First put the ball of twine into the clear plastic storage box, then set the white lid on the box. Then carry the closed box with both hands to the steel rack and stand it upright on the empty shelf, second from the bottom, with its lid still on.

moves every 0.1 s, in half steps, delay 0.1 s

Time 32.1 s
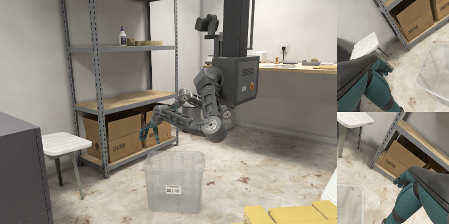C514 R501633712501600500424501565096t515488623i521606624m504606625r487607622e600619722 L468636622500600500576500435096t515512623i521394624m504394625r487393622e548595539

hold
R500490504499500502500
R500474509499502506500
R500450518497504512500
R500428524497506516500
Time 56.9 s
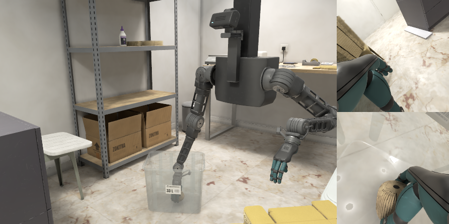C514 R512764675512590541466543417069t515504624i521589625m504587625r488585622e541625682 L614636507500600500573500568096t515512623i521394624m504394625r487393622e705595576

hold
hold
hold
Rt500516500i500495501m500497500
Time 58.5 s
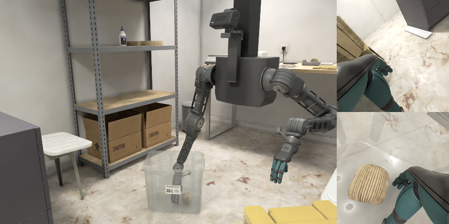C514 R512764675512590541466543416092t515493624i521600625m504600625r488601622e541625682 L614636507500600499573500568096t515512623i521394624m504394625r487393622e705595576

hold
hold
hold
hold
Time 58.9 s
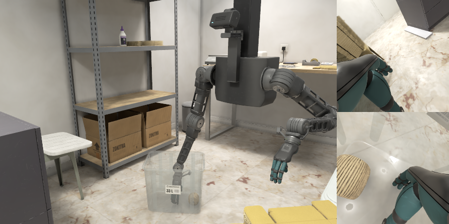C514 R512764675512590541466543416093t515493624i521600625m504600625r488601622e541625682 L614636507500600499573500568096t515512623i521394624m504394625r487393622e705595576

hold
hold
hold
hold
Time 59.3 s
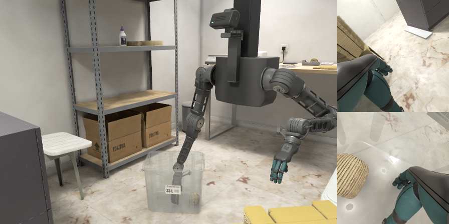C514 R512764675512590541466543416093t515493624i521600625m504600625r488601622e541625682 L614636507500600499573500568096t515512623i521394624m504394625r487393622e705595576

R499498502m500501500 L497500501
R497486501t500498500i500502500m500502500r500502500 L488500506504498500500
R499470502 L477500511506498501500
R504454502 L465500517511496501500
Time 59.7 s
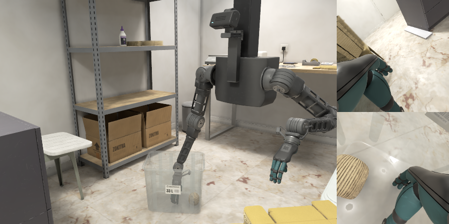C514 R512763675512590541466543416094t515492624i521601625m504601625r488601622e543625685 L613636507500600501573499568096t515512623i521394624m504394625r487393622e705596576

R503436504 L455500520515494501500
R500424500 L445498522517492502500
R493410497499500502500 L434498526519492502500
R490398497498500504500 L425500531522490504500
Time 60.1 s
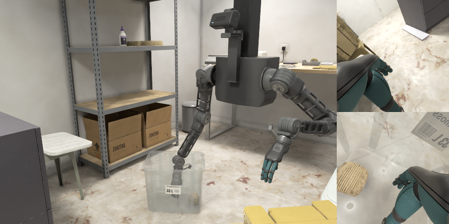C514 R513750675513590542466543417096t515491624i521603625m504602625r488603622e556622702 L603636512499599511570493571096t515512623i521394624m504394625r487393622e699600568

R486390498496500505500 L425500533523490502500
R481390498495500506500 L430498531521492501500
R474394494492502507500 L435498529519492502500
R469396492489500510500 L441498527519492502500
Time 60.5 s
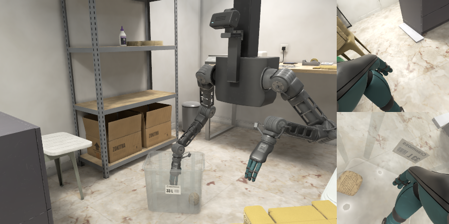C514 R510727675509591540465540416096t515491624i521602625m504602625r488603622e567614717 L587636519496596527565483574096t515512623i521394624m504394625r487393622e687608558

R463396489488500512500 L444498524519492502500
R459398489487500514500e525472527 L447500523516492503500
R457400488486500515500e526476519 L449500522516494503500
R457402488485500517500e516474523 L452498521516494503500
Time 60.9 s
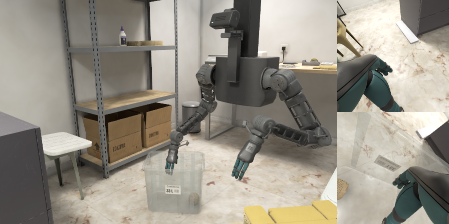C514 R502705673501595532461530413096t515491624i521602625m504602625r488603622e571607726 L574635525492592539561474575096t515512623i521394624m504394625r487393622e675614555

R452402490485502517500e505474527 L452498521516494503500
R445406494485504517500e500478522 L450498525516492503500
R435418502485508517500e498486514 L446498525517492502500
R421432511484514519500 L445498527517492502500
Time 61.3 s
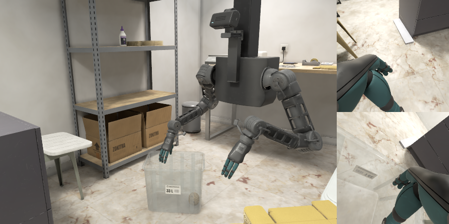C514 R492684670489597521457515411096t515491624i521602625m504602625r488603622e573601731 L564635530488586550558466574096t515512623i521394624m504394625r487393622e664619554

R409454519486520520500 L446498525516492503500
R403474527487524518500 L449498524516494503500
R400490532488528516500 L451498523516494503500
R399500536490530515500 L454498522516494503500
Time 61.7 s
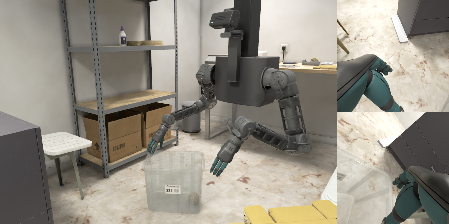C514 R473673673479597513444499417096t515491624i521602625m504602625r488603622e570603731 L552634536483579559555457572096t515512623i521394624m504394625r487393622e653622555

R399504536490532515500e465536467 L456498523514492502500
R401504535489532515500e462536464 L456496523514492502500
R401504535489530515500e460538454 L455498525514494502500
R404504534489530515500e458540444 L453498524516494503500
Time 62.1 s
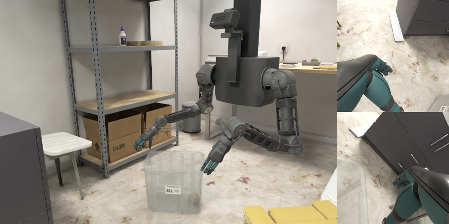C514 R450673681471595511427485433096t515491624i521602625m504602625r488603622e562610724 L541633541478571567552450569096t515512623i521394624m504394625r487393622e643624558

R406502530489532513500e455538441 L453496524516492503500e469498501
R409500527490532511500 L453496524516492503500e478494485
R411500524490532511500 L453498524516492503500e483490474
R414500523489534510500 L452498526518492504500e479492479
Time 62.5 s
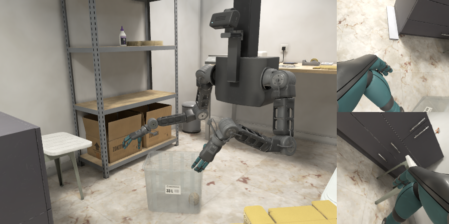C514 R429673687465593510416473453096t515491624i521602625m504602625r488603622e552618711 L531632547473562574550443565096t515512623i521394624m504394625r487393622e636623558

R416496522489534508500 L451496528518492504500e476492482
R419494521490534506500 L448496530519492502500e473492487
R421492517488534506500 L448496530519492502500e474490485
R425492513488532503500 L448496530518492504500e473492492
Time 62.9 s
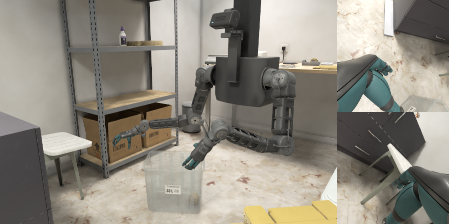C514 R410672692462592511409465478096t515491624i521602625m504602625r488603622e539623695 L519631553467551580548436560096t515512623i521394624m504394625r487393622e631621553

R431490509488532501500 L448496530520492505500e472492489
R436488509488534501500 L444496533520490505500e473488483
R440486505487534498500 L444496533521490503500e473484478
R445484498486532498500 L444496533521490503500e472484480
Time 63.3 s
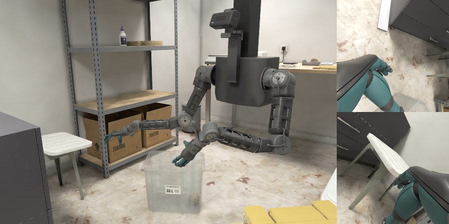C514 R395670695463592511407463505096t515491624i521602625m504602625r488603622e523620678 L507630560461537584547429553096t515512623i521394624m504394625r487393622e625619550

R451480496485532495500 L444496533520490505500e471484482
R458478495484530492500 L445496536520490505500e468482483
R465476490485530490500 L445494536522490504500e465482485
R471474486483530490500 L444494538522490504500e463482489
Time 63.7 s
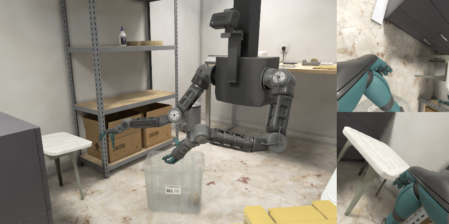C514 R384666694469595507410469531096t515491624i521602625m504602625r488603622e507610664 L494628568454523586546423545096t515512623i521394624m504394625r487393622e619615546

R477472482482528487500 L442494537520490505500e461480493
R484470481482526487500 L443494535520490505500e459486507
R492468479483526485500 L444494538521490503500
R500466476481524484500 L446494538522490504500
